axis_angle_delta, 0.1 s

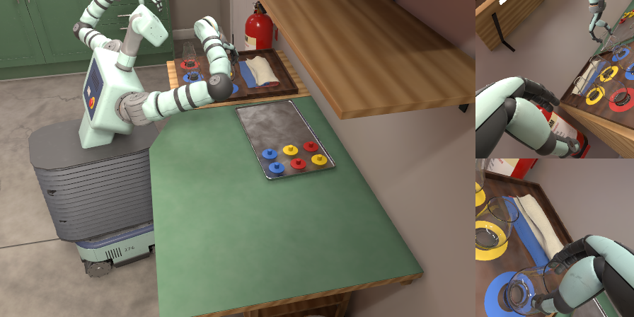R 574 -70 137, 0 0 -100, 99 17 0, 41, tips 13 10 104, 17 63 105, 3 64 105. L 396 388 221, 34 -25 -91, -73 53 -42, 52, tips 13 -7 105, 18 -71 106, 4 -72 106. Base. Camera 3 -1502 943, 30 70 -65, 92 -40 0

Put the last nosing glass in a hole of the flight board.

right position: 0.0 0.1 -0.1; rotation: 0.68 -0.35 0.65 0.1; gripper: 2.6; thumb: 0.1 1.5 -0.2; index: 0.0 -1.0 -0.2; middle: 0.0 -0.5 -0.1
left position: 0.0 0.0 0.0; gripper: 5.2; thumb: 0.0 0.0 0.0; index: 0.0 0.0 0.0; middle: 0.0 0.0 0.0
base: 0.0 0.0 0.0
